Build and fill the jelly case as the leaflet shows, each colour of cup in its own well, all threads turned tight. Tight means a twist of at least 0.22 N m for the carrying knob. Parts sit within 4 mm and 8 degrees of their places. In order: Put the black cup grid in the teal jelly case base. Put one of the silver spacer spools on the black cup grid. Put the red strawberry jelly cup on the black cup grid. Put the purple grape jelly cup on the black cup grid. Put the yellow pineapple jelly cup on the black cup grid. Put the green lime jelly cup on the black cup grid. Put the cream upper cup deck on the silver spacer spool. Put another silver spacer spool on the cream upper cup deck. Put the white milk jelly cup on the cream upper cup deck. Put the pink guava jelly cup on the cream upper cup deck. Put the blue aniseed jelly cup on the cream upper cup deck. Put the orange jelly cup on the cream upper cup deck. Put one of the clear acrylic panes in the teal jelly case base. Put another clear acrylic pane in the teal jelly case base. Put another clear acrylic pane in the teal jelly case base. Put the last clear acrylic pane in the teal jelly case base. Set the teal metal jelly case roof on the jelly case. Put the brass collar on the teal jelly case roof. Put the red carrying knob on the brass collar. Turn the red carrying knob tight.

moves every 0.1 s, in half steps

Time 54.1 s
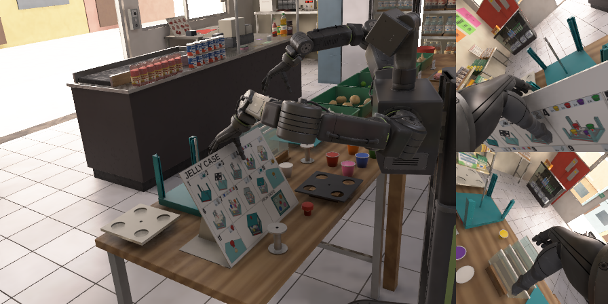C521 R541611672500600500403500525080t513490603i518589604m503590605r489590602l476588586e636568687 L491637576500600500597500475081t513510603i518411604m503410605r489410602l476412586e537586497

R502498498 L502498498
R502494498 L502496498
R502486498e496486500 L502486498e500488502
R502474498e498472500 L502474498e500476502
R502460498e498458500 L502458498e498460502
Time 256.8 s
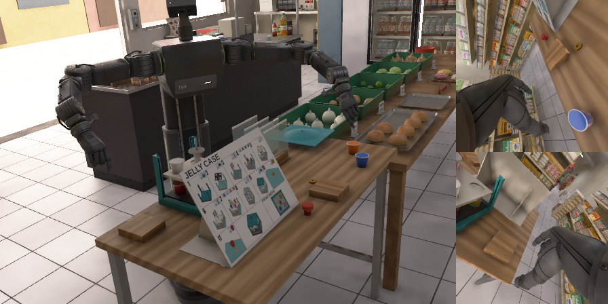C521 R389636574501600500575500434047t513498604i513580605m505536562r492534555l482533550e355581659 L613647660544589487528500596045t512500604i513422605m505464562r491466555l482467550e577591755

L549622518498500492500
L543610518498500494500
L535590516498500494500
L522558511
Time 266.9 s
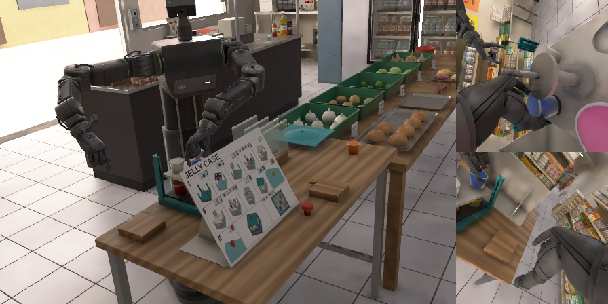C521 R389636574501600500575500434047t513498604i513580605m505536562r492534555l482533550e355581659 L465650599513587452597499524029t513489605i513432605m505462553r492464547l482465542e518600687

L504514504
L502510504
L500506504
hold
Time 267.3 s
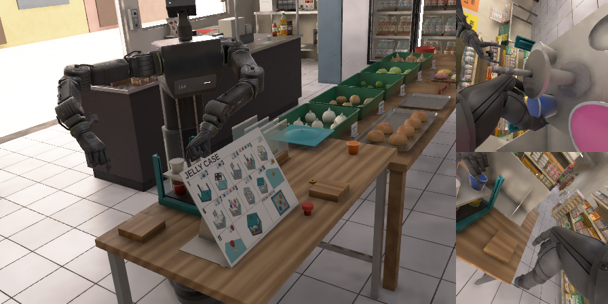C521 R389636574501600500575500434047t513498604i513580605m505536562r492534555l482533550e355581659 L465653598513587452597499524029t513489605i513432605m505462553r492464547l482465542e518601688

hold
hold
Lt500493499i501507499
L502494504t500498500i500502500
Lt500501500i500499500
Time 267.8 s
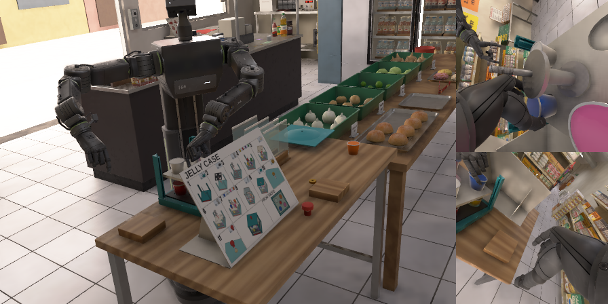C521 R389636574501600500575500434047t513498604i513580605m505536562r492534555l482533550e355581659 L465653598513587452597499524030t513490604i513432605m505462553r492464547l482465542e518601688

L502490504t500501500i500499500
L504482506t500502500i500498500
L510468510500498500500t500501500i499500500
L527454521502494502500t500503500i500497500
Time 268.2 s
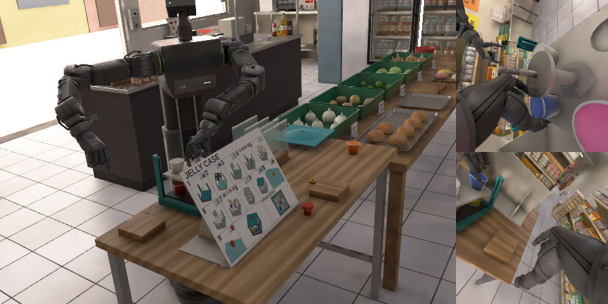C521 R389636574501600500575500434047t513498604i513580605m505536562r492534555l482533550e355581659 L465650599513587452597499524033t513492604i513429605m505462553r492464547l482465542e519600688

L549444532504490504500t500508500i500492500m500501504r500501503l500501501
L574438547506486506500m500500505l500502504
L593438560506482506500m500500505l500501503e608458543
L605440569508478508500m500500505r500502503l501501505e614454555
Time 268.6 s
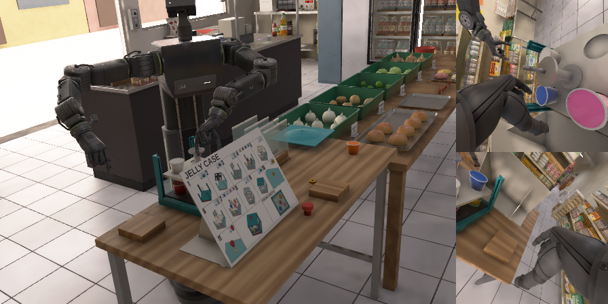C521 R389636574501600500575500434047t513498604i513580605m505536562r492534555l482533550e355581659 L476640605514588455595501532044t513499605i513422605m505463558r492465550l481467545e534594692

L609440571508476508500m500501504r500502503
L609440571508476508500l501501503
L609440571508478508500m500500502r500500502
L611442571510478508500l500500501
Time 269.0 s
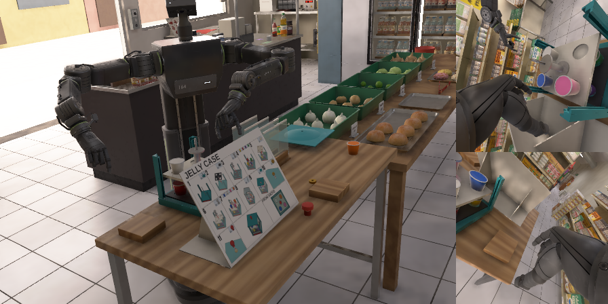C521 R389636574501600500575500434047t513498604i513580605m505536562r492534555l482533550e355581659 L495630617515590460589504545045t513500604i513422605m505464562r492467553l482467549e553587704

Re504500498 L611444571510478508500e574470581
L613454571510476508500r500499501e568476585
L615464573508476508500e562482589
L617480575508476508500r500499501e560492599
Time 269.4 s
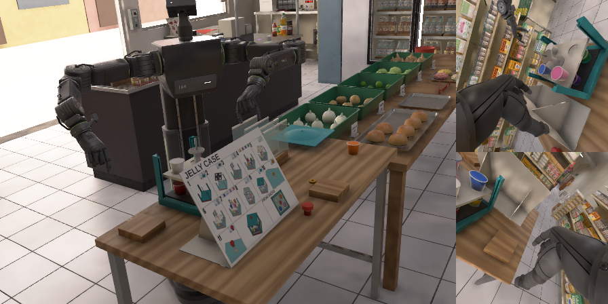C521 R389636574501600500575500434047t513498604i513580605m505536562r492534555l482533550e355581659 L514622629516593466582506557045t513500604i513422605m505463562r492466555l482467550e566582719

L619488575508478508500
L621496577508478508500
L623500577510476508500
L623500577508476508500
